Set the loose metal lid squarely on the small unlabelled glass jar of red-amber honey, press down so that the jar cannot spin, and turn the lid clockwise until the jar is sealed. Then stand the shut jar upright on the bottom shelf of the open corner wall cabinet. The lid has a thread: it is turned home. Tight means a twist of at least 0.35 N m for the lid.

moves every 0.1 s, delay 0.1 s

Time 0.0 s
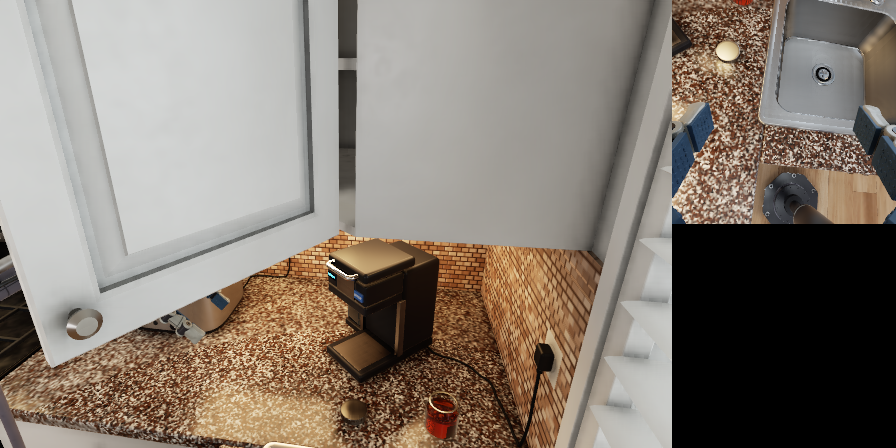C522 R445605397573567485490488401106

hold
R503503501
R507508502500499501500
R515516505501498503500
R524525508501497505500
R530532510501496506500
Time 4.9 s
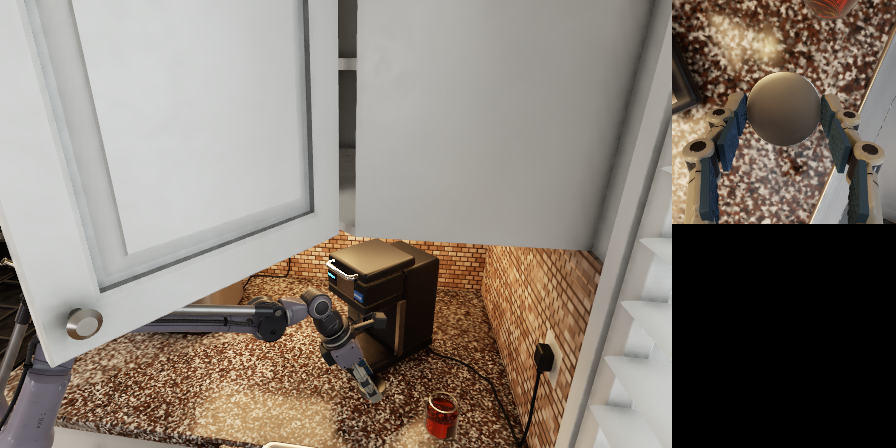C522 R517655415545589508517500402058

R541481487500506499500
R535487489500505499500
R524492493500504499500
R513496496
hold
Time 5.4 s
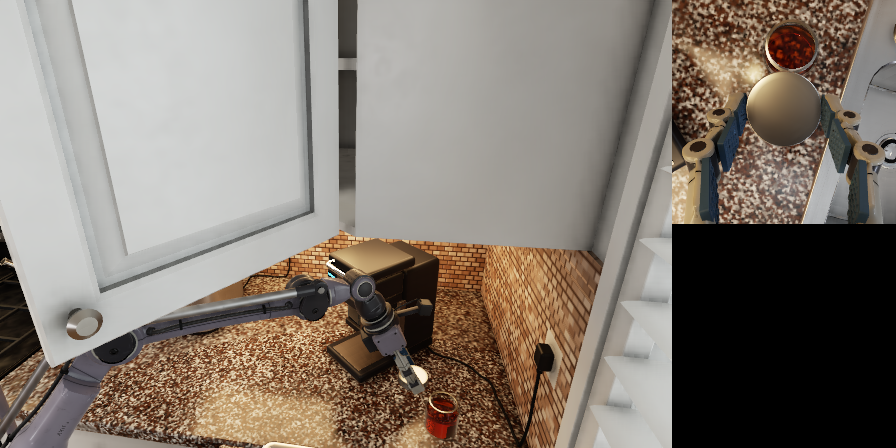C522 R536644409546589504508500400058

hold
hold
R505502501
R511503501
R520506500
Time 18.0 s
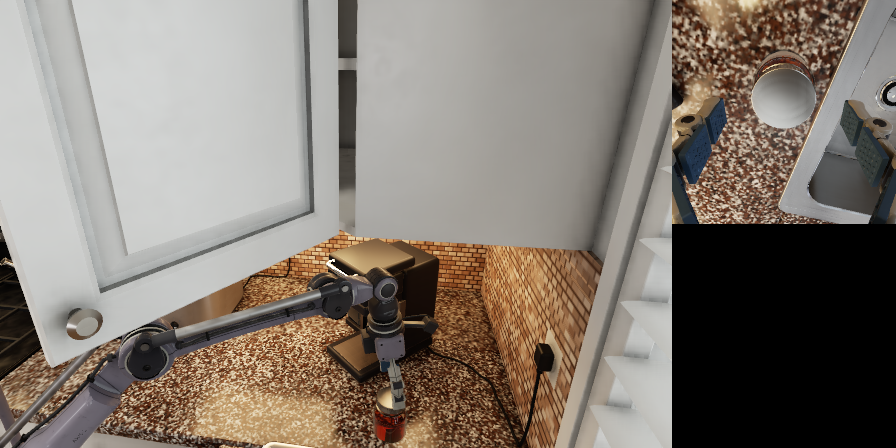C522 R526650407510600501510500401090

R500504500500500505460
R500502500500500502470
hold
hold
hold
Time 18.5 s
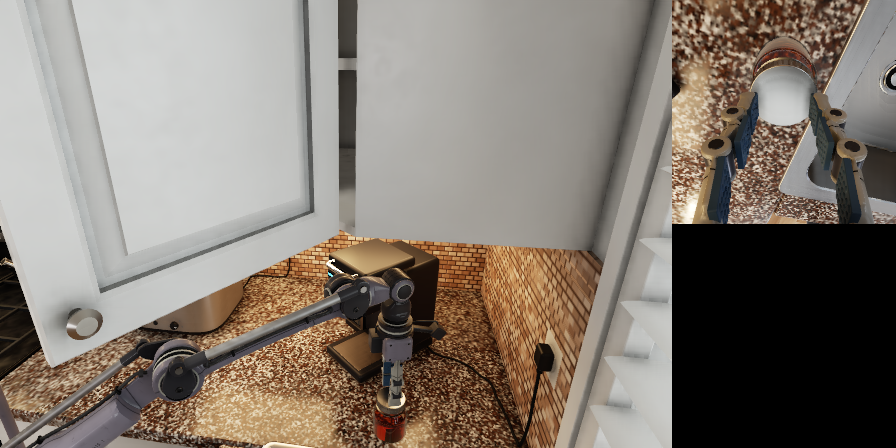C522 R526652407500600500511500401042

hold
R500504500
R499510500
R499511500
R500509500
R500510500
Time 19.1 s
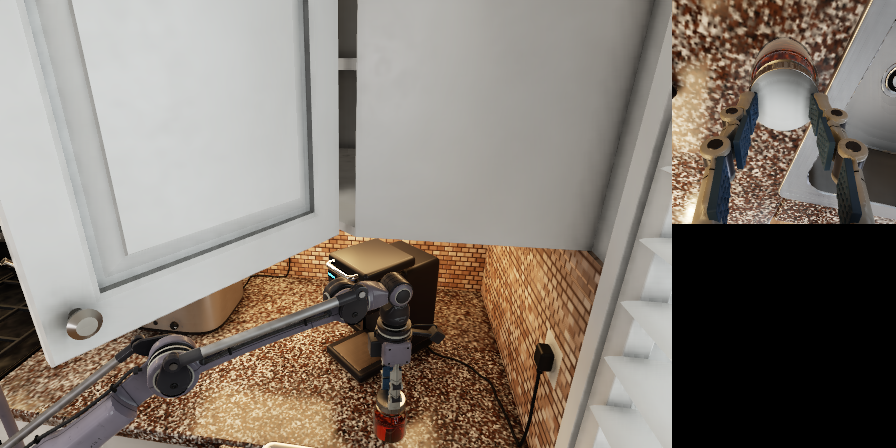C522 R525654407500600500510500401043

R500511501
R500511501500504501497
R500511501500511501500
R500511500500521501500
R500511500500532501500
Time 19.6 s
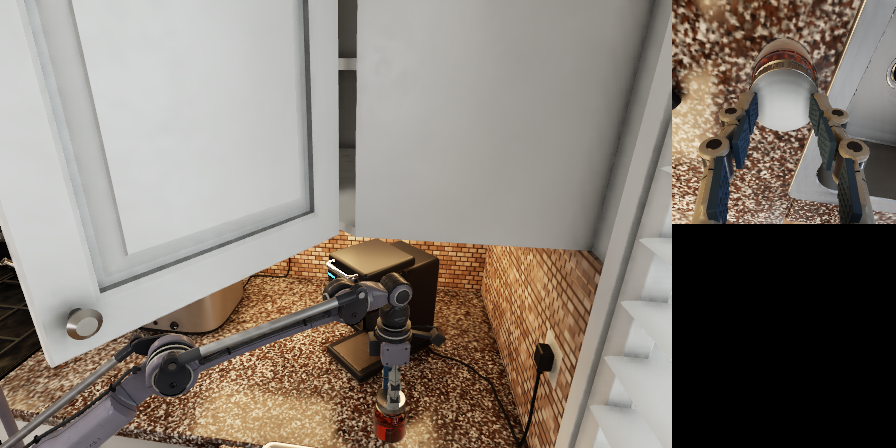C522 R525654407501600500499500400043

R500511500500538501500
R500512501499540501500
R500511500499540501500
R500511500500540501500
R500511500500541501500
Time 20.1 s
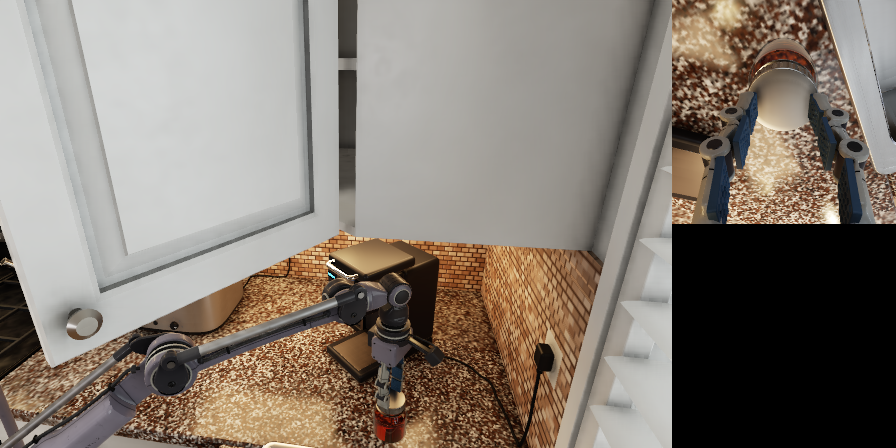C522 R525654407501600501434501425043

R501511500499541501500
R501511500499540501500
R500511499500540502500
R500511499500540502500
R500511499499540502500
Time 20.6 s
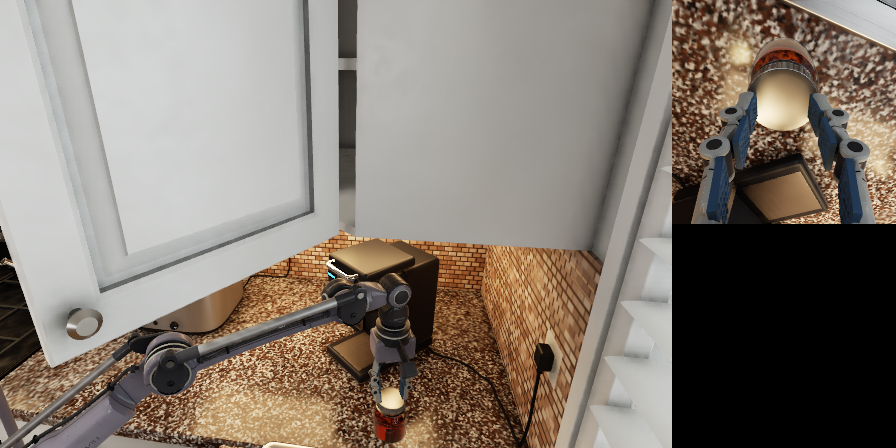C522 R525654407501600501400501491044

R500511499499541502500
R500511498500541502500
R499511498500540502500
R499511498500540502500
R499511499500541502500
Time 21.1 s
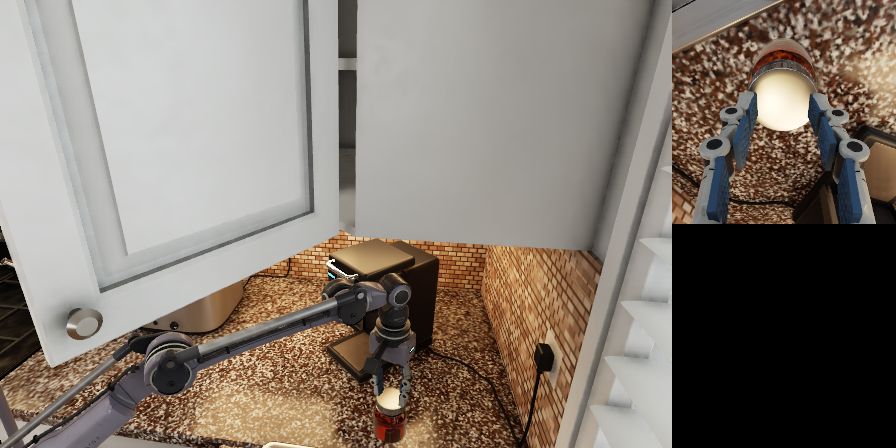C522 R525654407502600500421501562043

R499511499500541502500
R499511499500540502500
R499511499500540502500
R499511500500536502500
R499511500500529502500
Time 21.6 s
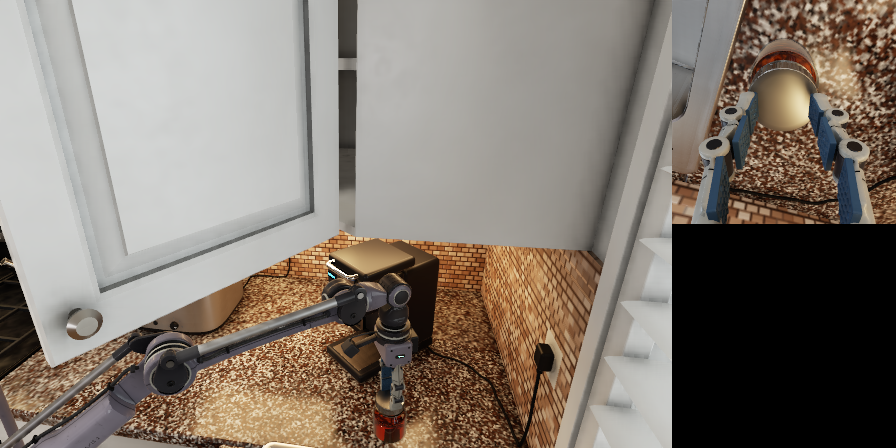C522 R525654407502600500485500599043

R499511500500519502500
R499511500500509502500
hold
hold
R499512501499508501500
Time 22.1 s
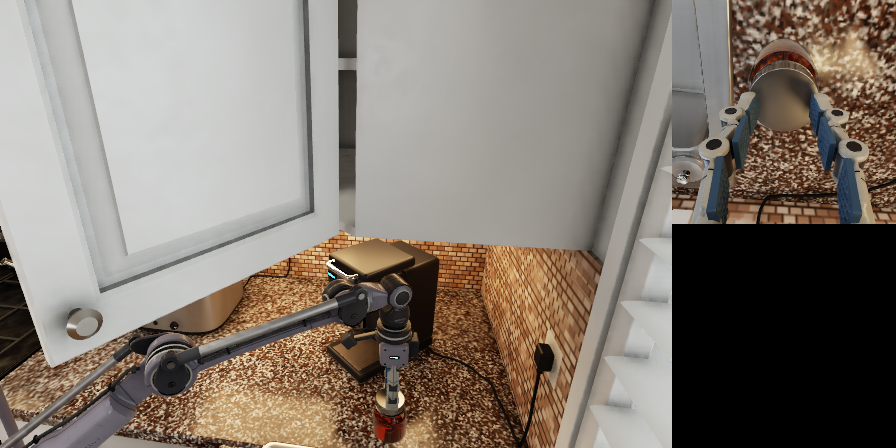C522 R526654407501600501508499600043

R500513501499517501500
R500514501500527502500
R499513501500535502500
R499513501500538502500
R499513501500537501500
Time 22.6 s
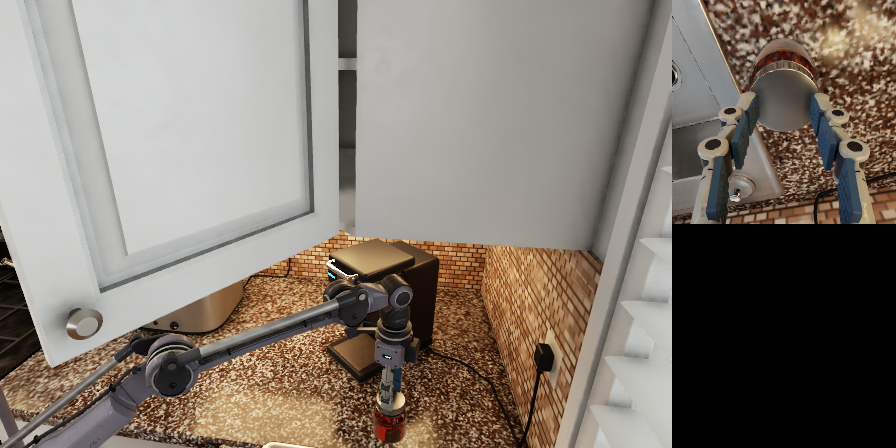C522 R526655406501600500551499586044

R499513502500533501500
R500513502499528502500
R500513502499523502500
R500513502500519501500
R500513502500515501500
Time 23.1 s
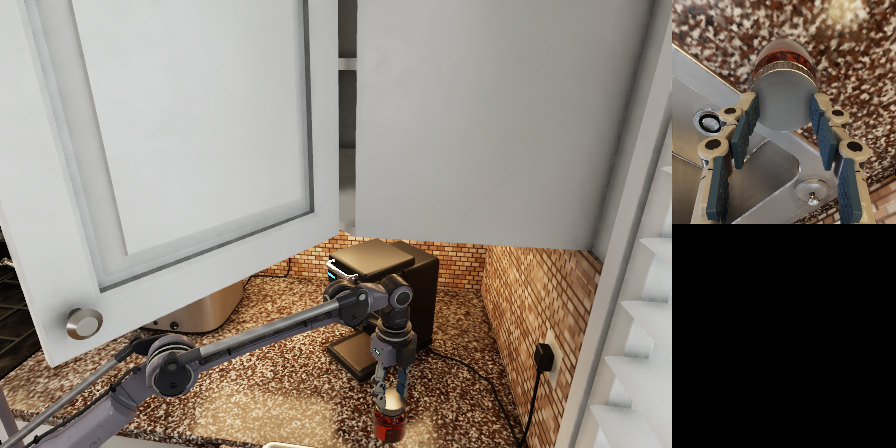C522 R526655406501600500588499548044

R500513502500512501500
R500513502500510501500
R500513502500509501500
R501513502500507501500
R501513502500504501500
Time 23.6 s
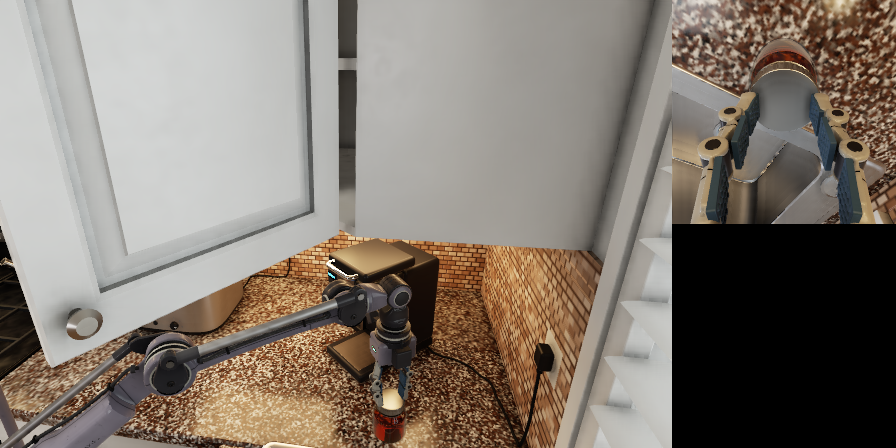C522 R525655406501600500595499531044

R501513502500503501500
R501513502500503501500
R501513502500503501500
R501513502500503501500
hold
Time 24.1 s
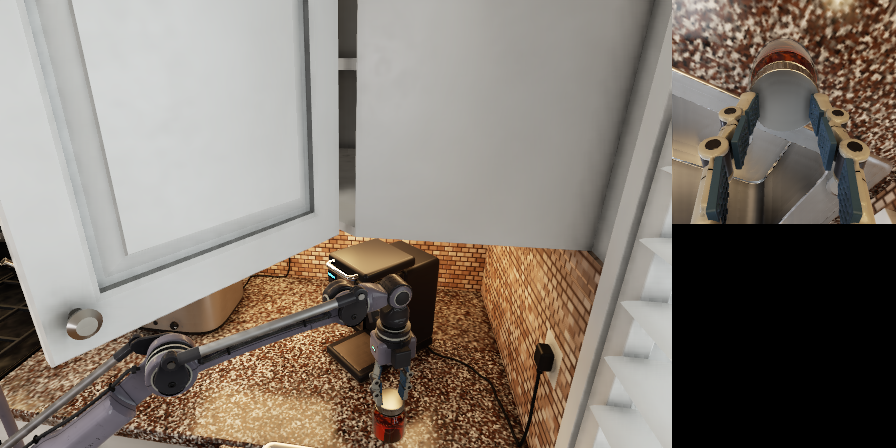C522 R525655406501600500596499527044

hold
R502514501500503501500
R502515501500504501500
R502515501500507500500
R502515501500509500500
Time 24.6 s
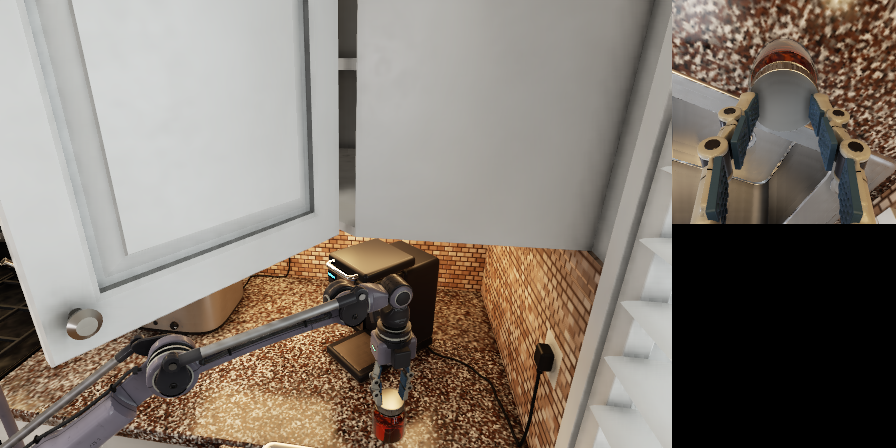C522 R525655406500600500597500524044

R502515501500510501505
R502515501500511501500
R502515501500508500500
R502515501500505500500
R502515501500504500500
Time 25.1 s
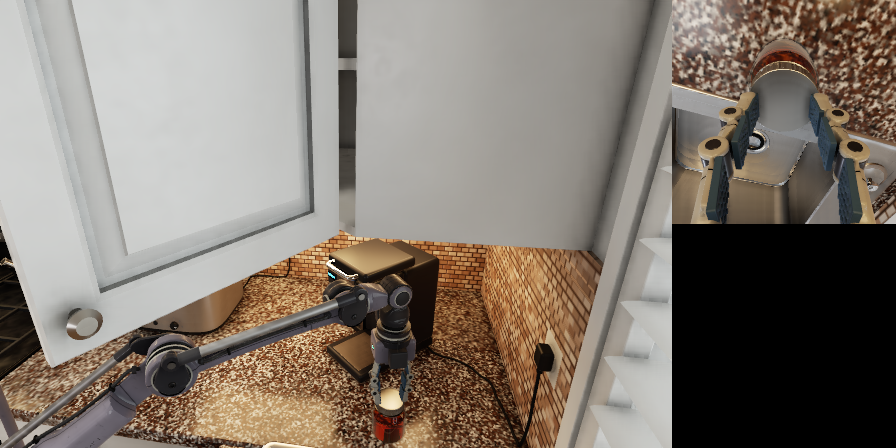C522 R525655406501600500599499511044

R502515501500504501500
R502515501500504501500
R502515501500504500500
R502515501500504500500
hold
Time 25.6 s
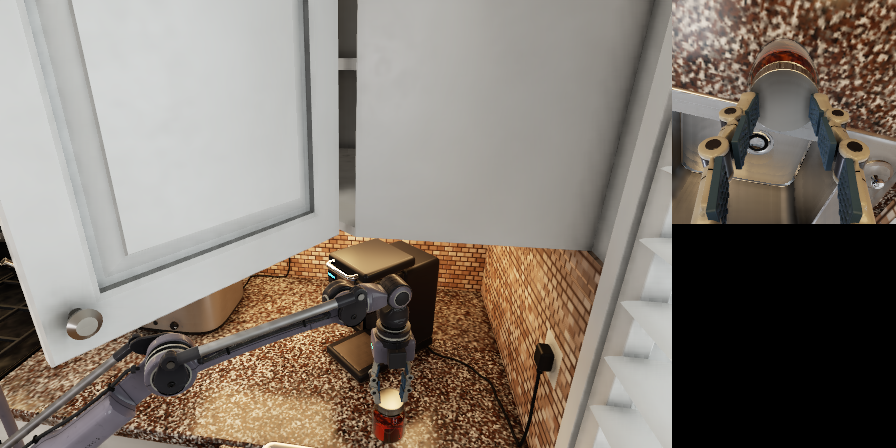C522 R525655406501600500600499506044

R503515501500503501500
R503515501500504501500
R502515501500504500500
hold
R502515501500503500500
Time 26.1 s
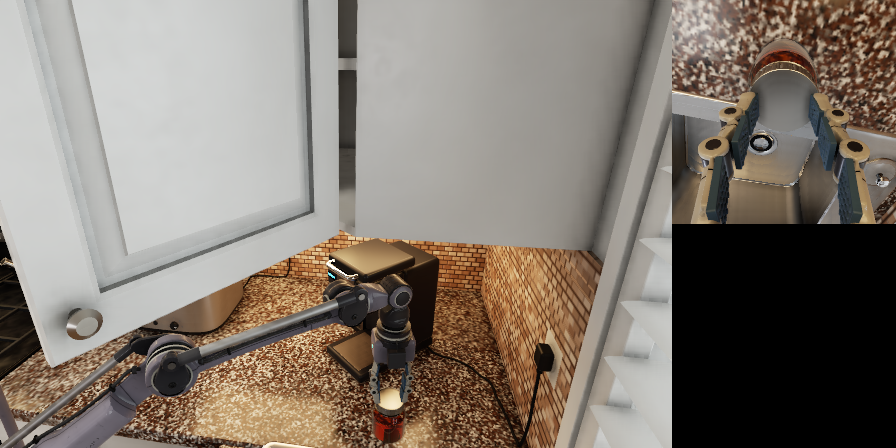C522 R525655406500600500600500503044

hold
hold
R503509501500501501540
R502504501500502500540
R501497501502508496540
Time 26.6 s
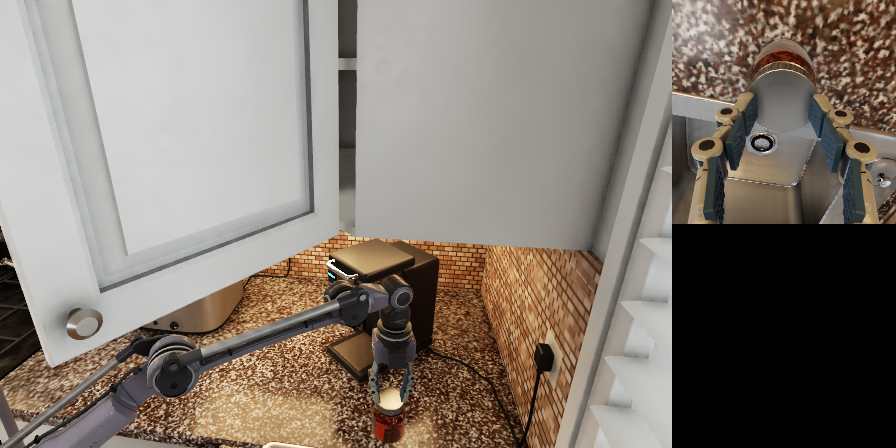C522 R526655407500600500600500502058

R500490500503515493528
R499492499505522491500
R499497499507526490500
R499500499509527489500
R498501500511526489500
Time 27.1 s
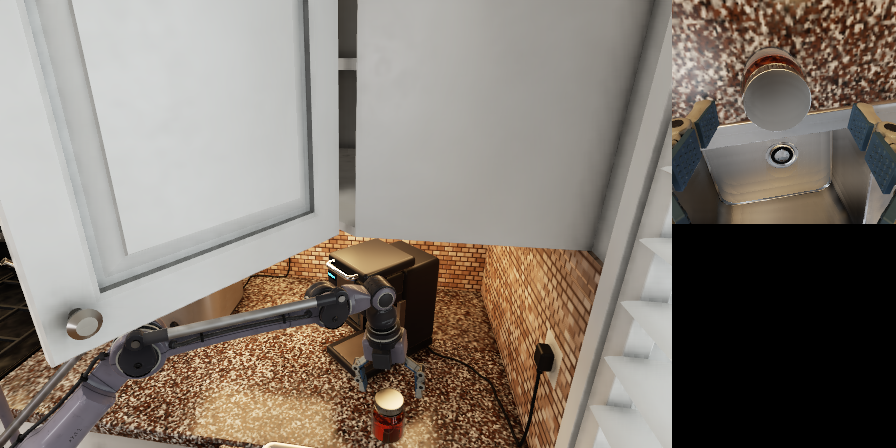C522 R525653406516598506593487465100

R498504500512525489500
R499506499514524488500
R499508499516522486500
R500511499518519485500
R500514500520516484500
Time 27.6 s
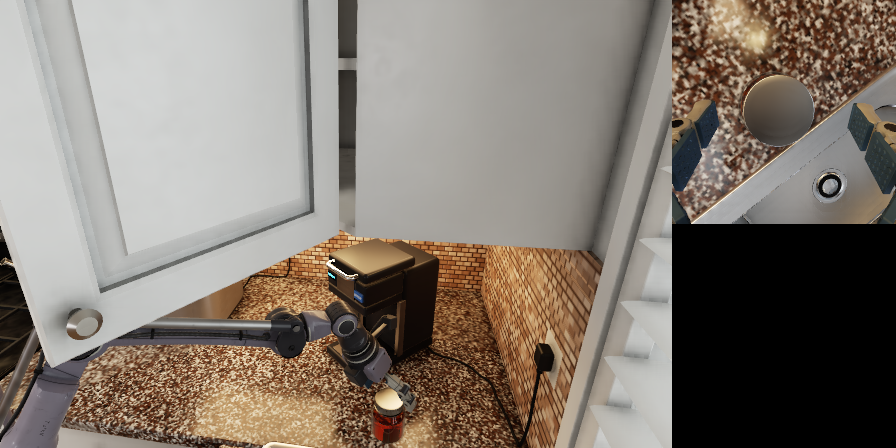C522 R524657406545588518563484424100

R500516500521514483500
R501518500520510481500
R501519501519506479500
R501519501517504479500
R501517500513502480500
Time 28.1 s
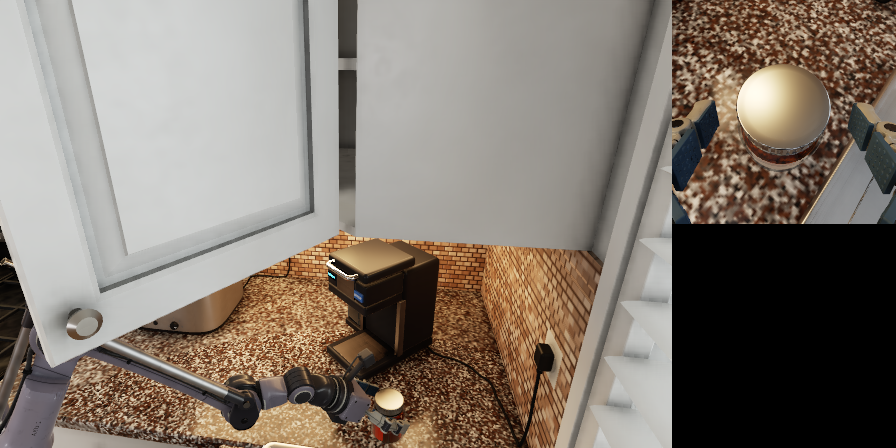C522 R525666407576555535543498410100

R501513500508500485500
R501508500504500491500
hold
hold
R500501500500500500500
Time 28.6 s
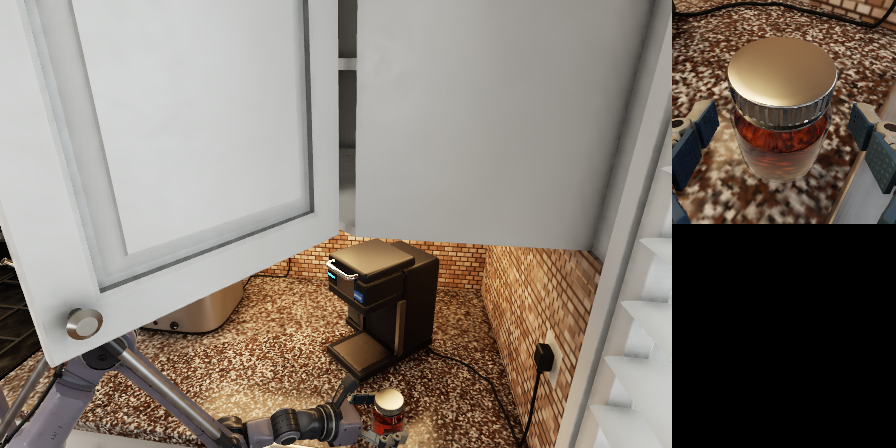C522 R525671406586534539542500409100

hold
R500500500
R500500500500500500488
R498500500
R497500500500500500460
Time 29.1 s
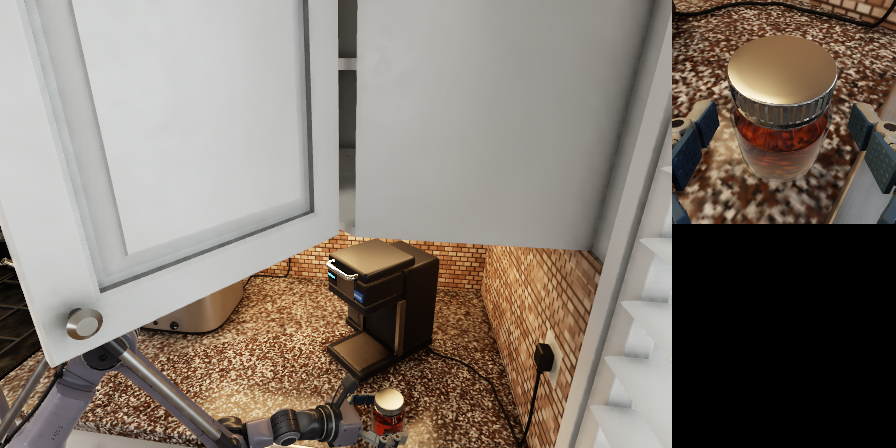C522 R525671406586534539541500409095

R498500500500500500460
R499500500500500500460
R500500500500500501490
R500499500500500501490
R500494500500500500490
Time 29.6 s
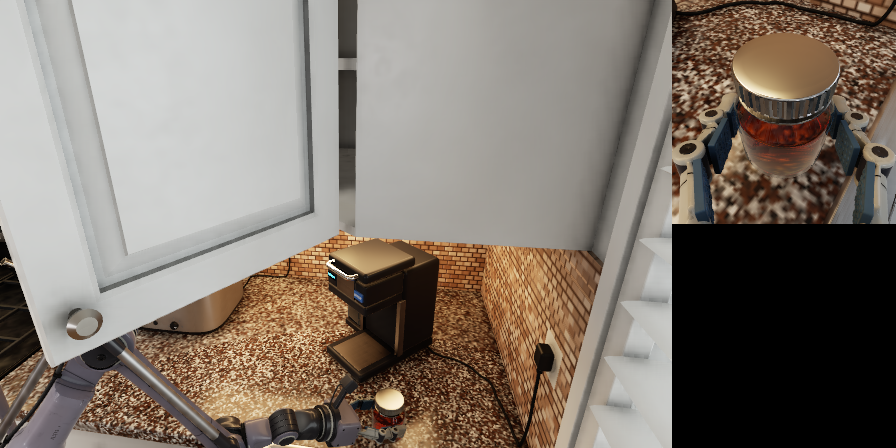C522 R525671406585534539541500409067

R499486500
R497473501500499500500
R493461502
R486455503500498499500
R479454504501497499500
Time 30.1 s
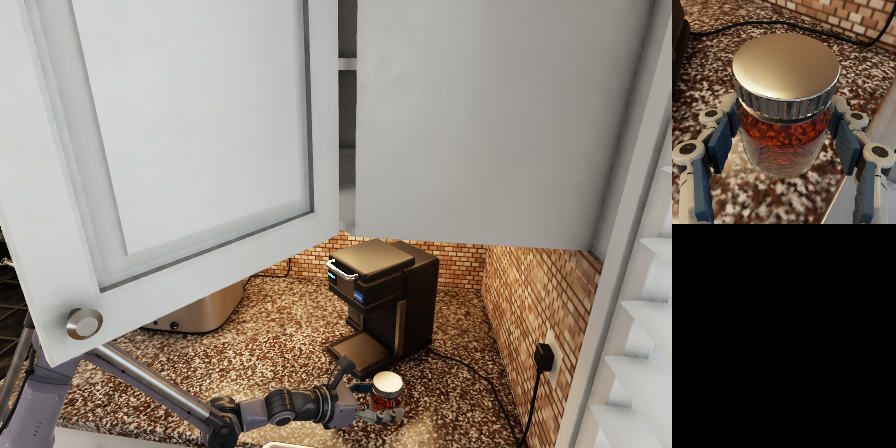C522 R522658407585535540543500410067

R475454505501497499500
R474455506500497499500
R473455506500497499500
R473455506501496499500
R472456506501496500500
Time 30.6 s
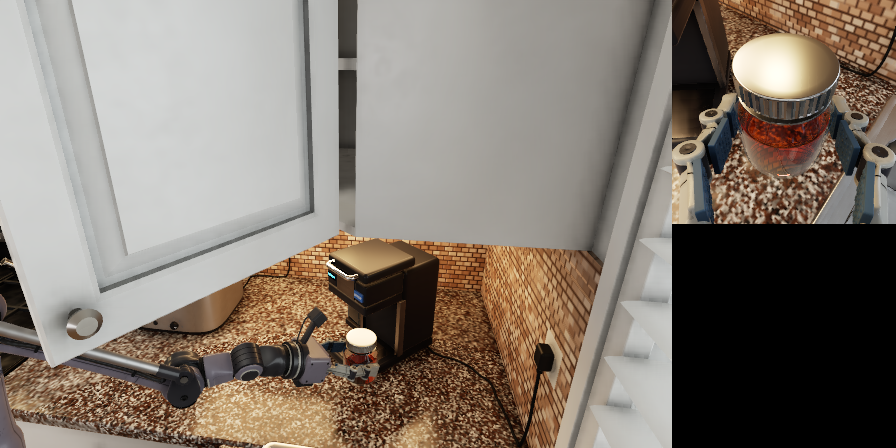C522 R508633410582535545548500412067

R471456506500496500500
R471457507500496499500
R470457507501495499500
R470457506501495499500
R470458507501495499500
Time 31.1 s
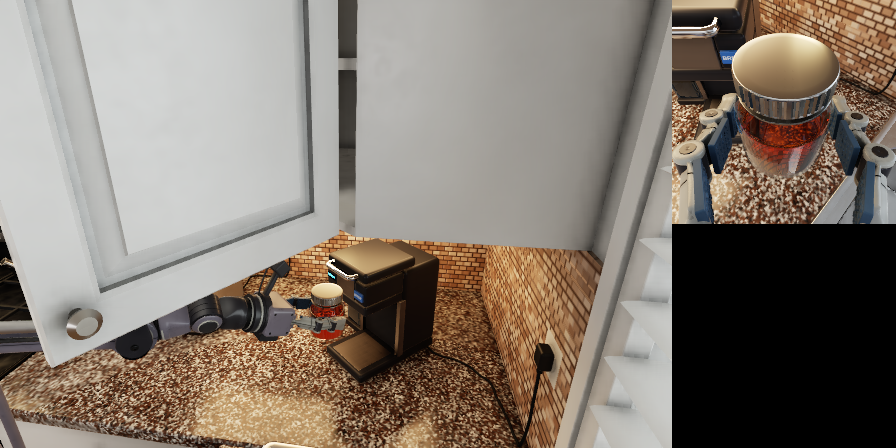C522 R491609413578536551555500416067

R471457507501495499500
R472456506500496500500
R475455507500496500500
R479453506501496499500
R483451505501497499500
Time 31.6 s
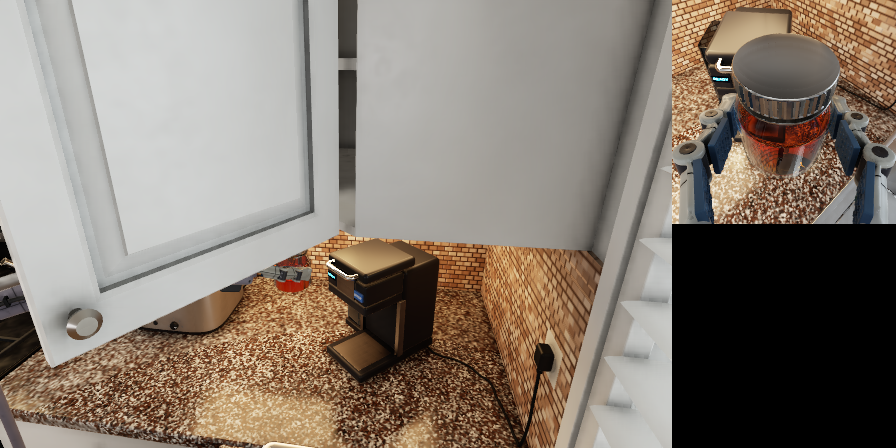C522 R476585416574536558562500421067

R486449504501498499500
R491448504501498499500
R495449504
R499452503
R501457502
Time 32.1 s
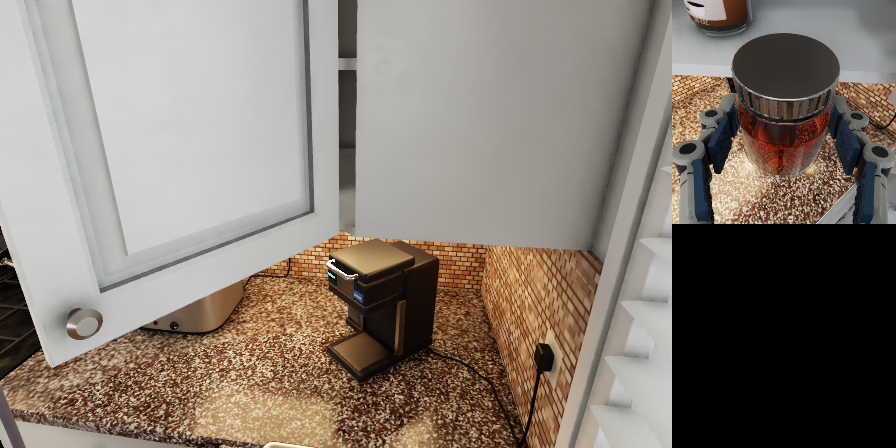C522 R470557418572535560564500423067

R501468501
R501481500
R501491500
hold
hold
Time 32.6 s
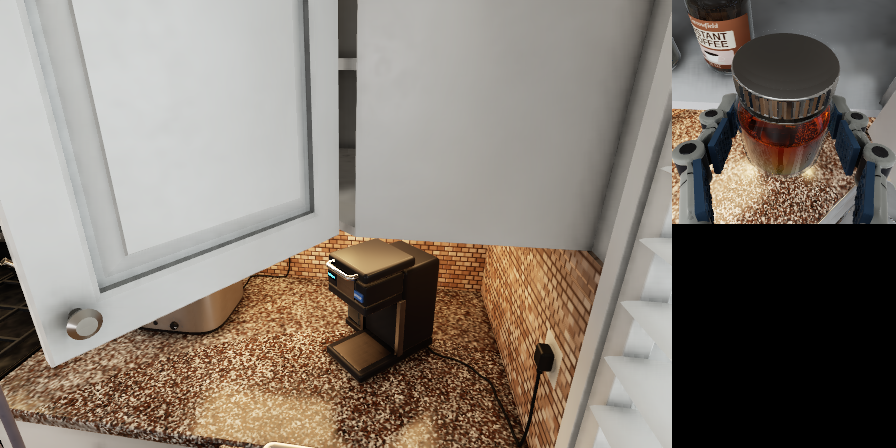C522 R471545418572534560564500423067

hold
R506500503
R514500506500501500500
R526500511500502500500
R536501516500502500500
